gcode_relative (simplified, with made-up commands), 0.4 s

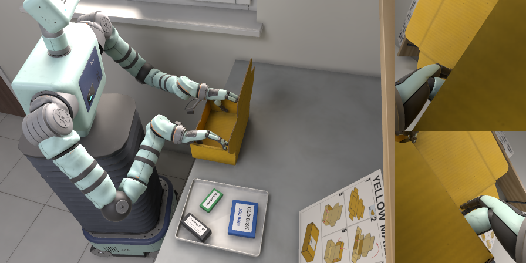R 498 -126 59, 63 -26 -73, 74 -6 67, 81, tips 23 -10 102, 18 89 104, 5 79 106. L 564 81 53, 68 -1 -73, -71 23 -67, 69, tips 13 6 103, 18 -89 104, 8 -62 105. Base. Camera 568 -804 952, -12 64 -76, 99 7 -9

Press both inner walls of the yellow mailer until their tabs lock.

T1 G91 G1 X14.8 Y-8.9 Z-0.5 A0.3 B0.1 C-1.8 S66.3
T1 M100 (middle) -0.4 7.6 1.4
T2 G91 G1 X18.4 Y-8.8 Z-0.6 A0.1 B0.0 C-1.4 S77.0
T2 M100 (middle) -1.7 -16.3 0.6
